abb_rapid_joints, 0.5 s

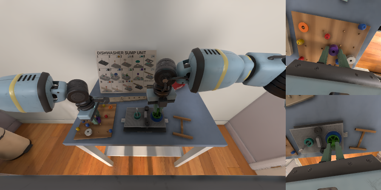R joints 124 25 -102 107 -83 80 -106, 447 -72 109, 1 1 -100, 11 -99 0, 14. L joints 125 51 -117 115 89 -70 -26, 440 247 29, 0 0 -100, -100 -1 0, 29. Torso joints 436. Base. Head 0 46. Camera 178 0 488, 69 0 -72, 0 -100 0
T_ROB_R: MoveAbsJ [124.1,25.1,-101.8,106.8,-82.8,80.1,-106.2], vmax, fine, tool0;
T_ROB_R: g_MoveTo 13.6;
T_ROB_L: MoveAbsJ [124.5,50.6,-117.4,115.4,88.7,-70.1,-26.3], vmax, fine, tool0;
T_ROB_L: g_MoveTo 29.0;
Set_torso [436.3];
Set_base [0.0,0.0,0.0];
Set_head [0.0,46.0];

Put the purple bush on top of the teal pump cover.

T_ROB_R: MoveAbsJ [121.6,24.6,-105.1,106.8,-86.3,76.4,-105.5], vmax, fine, tool0;
T_ROB_R: g_MoveTo 8.5;
T_ROB_L: MoveAbsJ [124.5,50.7,-117.4,115.5,88.6,-70.1,-26.3], vmax, fine, tool0;
T_ROB_L: g_MoveTo 21.1;
Set_head [0.0,45.9];
